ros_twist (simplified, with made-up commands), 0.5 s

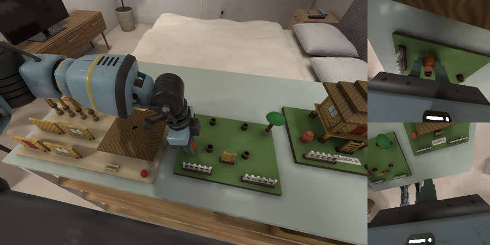R 421 -351 279, 0 -1 -100, -1 -100 1, 0. L 447 43 34, 1 -28 -96, 100 0 1, 29. Base. Head 12 51. Camera 195 15 465, 62 13 -78, 20 -98 0

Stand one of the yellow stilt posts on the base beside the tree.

right_twist: {linear: {x: 0.000, y: 0.000, z: 0.000}, angular: {x: 0.00, y: 0.00, z: 0.00}}
right_gripper: {position: 0.000}
left_twist: {linear: {x: 0.000, y: 0.000, z: 0.018}, angular: {x: 0.00, y: 0.00, z: 0.00}}
left_gripper: {position: 0.047}
cmd_vel: {linear: {x: 0.000, y: 0.000}, angular: {z: 0.000}}
head: {pan: 0.00, tilt: 0.00}
